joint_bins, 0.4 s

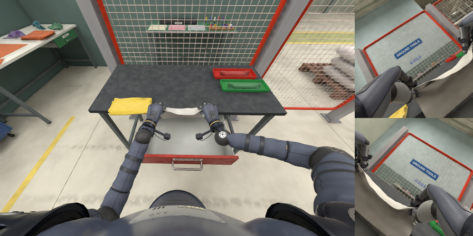R joints 46 49 -86 109 -50 -51 111, 587 -131 926, 76 20 -62, 60 16 79, 0, tips 16 37 125, 21 49 125, 2 46 125, -12 47 122, -28 49 110. L joints 1 5 -17 107 -7 -18 12, 587 79 926, 76 -21 -62, -60 16 -79, 1, tips 15 -36 126, 21 -52 126, 4 -52 126, -13 -47 122, -28 -49 109. Torso joints 725. Base. Head 0 52. Camera 126 0 1430, 62 0 -79, 0 -100 0

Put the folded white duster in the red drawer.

123 117 122 103 108 130 149 0 128 128 128 128 128 128 128 128 128 128 128 128 128 128 128 129 125 130 103 126 152 128 0 128 128 128 128 128 128 128 128 128 128 128 128 128 128 128 129 128 128 128 128 128
